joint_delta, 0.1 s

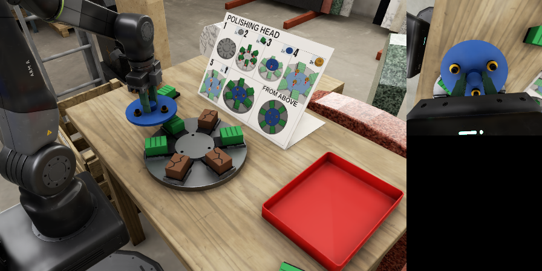R joints -25 15 108 0 57 85, 393 83 120, 0 0 -100, 86 50 0, 33. Torso joints 415. Base. Camera 67 -642 631, 44 63 -64, 79 -61 -6

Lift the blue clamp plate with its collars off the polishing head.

R421498497502503577490
